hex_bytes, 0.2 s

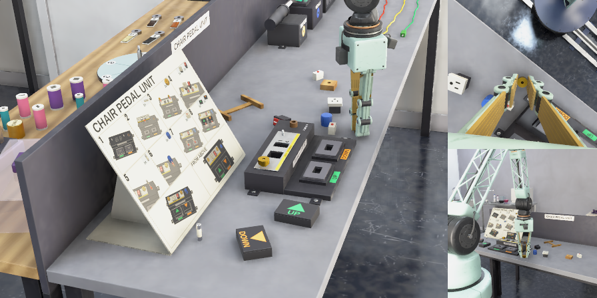R 292 834 1663, 0 100 0, 17 0 -99, 23. Camera 864, -3 47 88, 100 6 0

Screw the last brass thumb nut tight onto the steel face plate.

7DD80175B8018057B8FFF
